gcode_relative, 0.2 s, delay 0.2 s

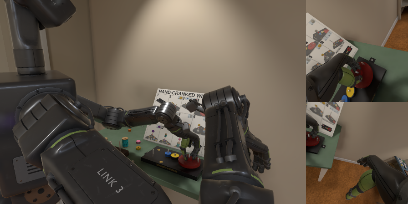R 433 -332 967, -1 0 -100, 100 1 -1, 96, tips 15 -12 123, 21 106 124, 4 106 125, -13 107 122, -28 104 102. L 522 -61 853, -1 -1 -100, -99 10 1, 15, tips 15 -32 124, 23 -61 125, 5 -62 125, -10 -43 56, -22 -42 51. Base. Camera 17 -589 1264, 52 82 -24, 85 -53 -1

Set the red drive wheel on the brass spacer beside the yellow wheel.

T1 G91 G1 X-0.3 Y0.1 Z0.2
T2 G91 G1 X0.0 Y0.0 Z0.0 A0.0 B0.0 C0.0 S16.9
T2 M100 (thumb) -1.5 11.9 2.7
T2 M100 (index) 0.7 -7.6 1.6
T2 M100 (middle) 0.0 -6.2 1.6
